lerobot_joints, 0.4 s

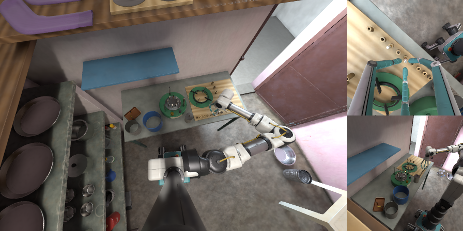R joints 94 81 -107 125 81 -78 -64, 435 -413 87, 0 0 -100, -31 95 0, 24, tips 0 -18 200, 16 9 200, -16 9 200. Torso joints 378. Base. Camera 51 -16 1077, 36 -3 -93, -9 -100 -1
{"j1.pos": 93.7, "j2.pos": 81.4, "j3.pos": -107.0, "j4.pos": 124.7, "j5.pos": 81.3, "j6.pos": -78.0, "j7.pos": -63.6, "grip.pos": 13, "thumb_x.pos": 0.0, "thumb_y.pos": -18.4, "thumb_z.pos": 199.7, "index_x.pos": 15.7, "index_y.pos": 8.9, "index_z.pos": 199.9, "middle_x.pos": -15.6, "middle_y.pos": 9.3, "middle_z.pos": 199.7, "t1.pos": 377.6, "forward.pos": 0.0, "left.pos": 0.0, "turn_left.pos": 0.0}

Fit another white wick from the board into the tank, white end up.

{"j1.pos": 93.0, "j2.pos": 81.1, "j3.pos": -107.4, "j4.pos": 124.5, "j5.pos": 80.6, "j6.pos": -77.1, "j7.pos": -63.4, "grip.pos": 13, "thumb_x.pos": 0.0, "thumb_y.pos": -18.2, "thumb_z.pos": 199.3, "index_x.pos": 15.6, "index_y.pos": 8.9, "index_z.pos": 199.9, "middle_x.pos": -15.5, "middle_y.pos": 9.2, "middle_z.pos": 199.3, "t1.pos": 377.6, "forward.pos": -0.1, "left.pos": 0.0, "turn_left.pos": 0.0}
